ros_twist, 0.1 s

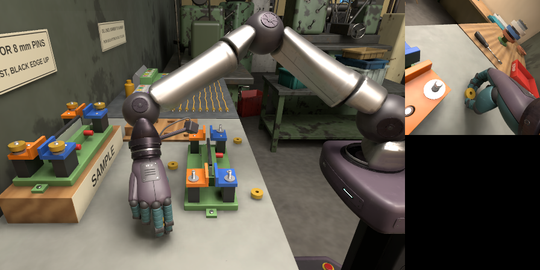R 574 143 17, 0 0 -100, -25 97 0, 23, tips 15 27 124, 24 65 125, 6 64 125, -10 40 64, -21 39 57. Base. Camera 502 531 408, -3 -90 -44, -100 2 1

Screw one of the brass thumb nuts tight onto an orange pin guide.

twist: {linear: {x: -0.036, y: -0.037, z: 0.114}, angular: {x: -0.01, y: 0.02, z: 0.09}}
gripper: {position: 0.008}
thumb: {thumb_x: 0.000, thumb_y: 0.000, thumb_z: 0.000}
index: {index_x: 0.000, index_y: 0.000, index_z: 0.000}
middle: {middle_x: 0.000, middle_y: 0.000, middle_z: 0.000}
ring: {ring_x: 0.000, ring_y: -0.001, ring_z: -0.013}
little: {little_x: 0.004, little_y: 0.000, little_z: -0.023}
cmd_vel: {linear: {x: 0.000, y: 0.000}, angular: {z: 0.00}}
